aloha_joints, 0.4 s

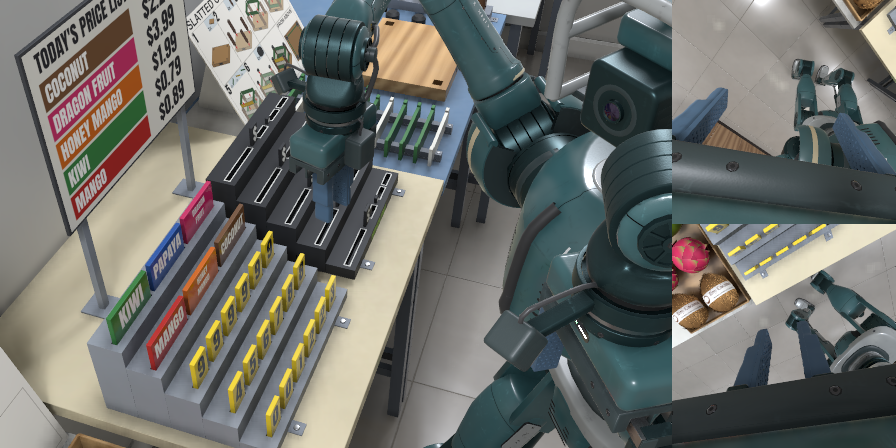R joints 150 29 -118 104 -39 87 -74, 358 -107 411, 0 0 -100, -72 -70 -1, 28. L joints 13 143 22 95 -30 111 -158, 269 318 543, 0 0 -100, 0 -100 0, 110. Torso joints 423. Base. Camera 516 598 1025, -17 -73 -67, -98 21 1
[0.231, 2.493, 0.378, 1.657, -0.518, 1.939, -2.763, 1.00, 2.624, 0.500, -2.056, 1.807, -0.686, 1.521, -1.290, 0.25, 0.423, 0.000, 0.000, 0.000]

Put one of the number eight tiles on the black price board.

[0.231, 2.494, 0.378, 1.655, -0.518, 1.940, -2.763, 1.00, 2.588, 0.658, -2.085, 1.924, -0.799, 1.518, -1.024, 0.25, 0.422, 0.000, 0.000, 0.000]
